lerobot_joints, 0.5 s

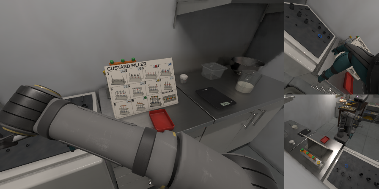R joints -39 -12 16 94 -27 77 57, 312 256 208, 0 0 -100, 100 0 0, 81, tips 13 -10 103, 18 89 104, 3 89 105. Torso joints 405. Base. Head -18 35. Camera 23 131 524, 77 -25 -58, -31 -95 0
{"j1.pos": -39.0, "j2.pos": -12.3, "j3.pos": 16.2, "j4.pos": 93.7, "j5.pos": -27.2, "j6.pos": 77.0, "j7.pos": 56.7, "grip.pos": 100, "thumb_x.pos": 12.6, "thumb_y.pos": -10.2, "thumb_z.pos": 103.3, "index_x.pos": 17.8, "index_y.pos": 89.0, "index_z.pos": 104.3, "middle_x.pos": 3.4, "middle_y.pos": 89.4, "middle_z.pos": 105.3, "t1.pos": 405.0, "forward.pos": 0.0, "left.pos": 0.0, "turn_left.pos": 0.0, "pan.pos": -18.0, "tilt.pos": 35.4}

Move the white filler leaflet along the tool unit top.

{"j1.pos": -39.0, "j2.pos": -12.3, "j3.pos": 16.3, "j4.pos": 93.7, "j5.pos": -27.2, "j6.pos": 77.0, "j7.pos": 56.8, "grip.pos": 100, "thumb_x.pos": 12.6, "thumb_y.pos": -10.2, "thumb_z.pos": 103.3, "index_x.pos": 17.8, "index_y.pos": 89.0, "index_z.pos": 104.3, "middle_x.pos": 3.4, "middle_y.pos": 89.4, "middle_z.pos": 105.3, "t1.pos": 405.0, "forward.pos": 21.5, "left.pos": -42.6, "turn_left.pos": 2.4, "pan.pos": -18.0, "tilt.pos": 35.4}
